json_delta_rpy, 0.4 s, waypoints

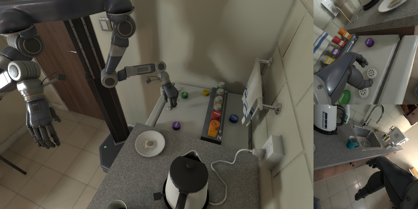R 425 -159 302, 0 0 -100, 100 0 0, 96, tips 15 -12 123, 21 106 124, 4 106 125, -13 107 122, -28 104 102. L 211 383 43, 0 0 -100, -97 -24 0, 47, tips 15 -16 124, 23 -78 126, 6 -78 125, -10 -40 66, -22 -39 60. Base. Camera 910 113 791, -68 18 -71, 32 94 -7

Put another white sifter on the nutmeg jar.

{"right": {"position": {"x": 0.1, "y": 0.0, "z": 0.0}}, "left": {"position": {"x": 0.3, "y": 1.0, "z": -4.7}, "thumb": {"thumb_x": 0.5, "thumb_y": -0.2, "thumb_z": 0.0}, "index": {"index_x": 0.0, "index_y": -0.2, "index_z": 0.0}, "middle": {"middle_x": -0.5, "middle_y": 0.2, "middle_z": 0.0}, "ring": {"ring_x": -0.1, "ring_y": 0.1, "ring_z": -0.8}, "little": {"little_x": 0.2, "little_y": 0.0, "little_z": 0.1}}}
